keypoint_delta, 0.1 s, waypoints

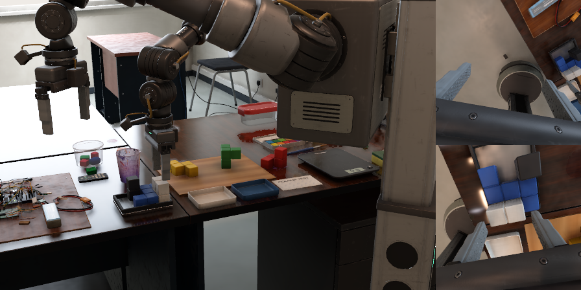R -154 525 1353, -1 100 0, -40 0 92, 69. L -320 318 1114, 0 100 0, 41 0 91, 110. Base. Camera 621, 0 32 95, 100 1 0

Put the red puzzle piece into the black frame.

R539470550500500504504500496 L501500501 B500500500
